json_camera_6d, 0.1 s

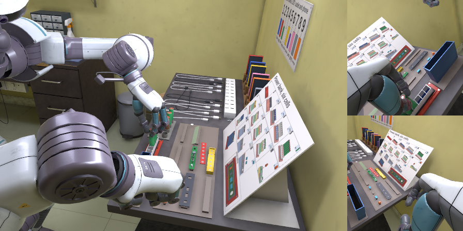R -49 169 523, -16 68 72, 93 -14 33, 11, tips 24 36 133, 26 80 135, 9 54 92. L -76 47 877, 2 86 50, -86 -25 45, 7, tips 22 -43 153, 30 -69 154, 6 -72 155. Base. Camera 578, 4 -87 -50
{"right": {"position": [-0.049, 0.169, 0.523], "rotation": [-0.327, -0.720, 0.612, 0.932, -0.139, 0.335], "gripper": 0.011, "thumb": [0.024, 0.036, 0.133], "index": [0.026, 0.080, 0.135], "middle": [0.009, 0.054, 0.092]}, "left": {"position": [-0.076, 0.047, 0.877], "rotation": [-0.516, 0.441, -0.735, -0.857, -0.246, 0.453], "gripper": 0.007, "thumb": [0.022, -0.043, 0.153], "index": [0.030, -0.069, 0.154], "middle": [0.006, -0.072, 0.155]}, "base": [0.000, 0.000, 0.000]}

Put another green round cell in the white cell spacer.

{"right": {"position": [-0.050, 0.169, 0.523], "rotation": [-0.327, -0.720, 0.612, 0.932, -0.139, 0.335], "gripper": 0.011, "thumb": [0.024, 0.035, 0.133], "index": [0.026, 0.080, 0.135], "middle": [0.009, 0.054, 0.092]}, "left": {"position": [-0.077, 0.049, 0.878], "rotation": [-0.516, 0.441, -0.735, -0.857, -0.245, 0.454], "gripper": 0.000, "thumb": [0.023, -0.052, 0.150], "index": [0.030, -0.064, 0.152], "middle": [0.006, -0.068, 0.152]}, "base": [0.000, 0.000, 0.000]}
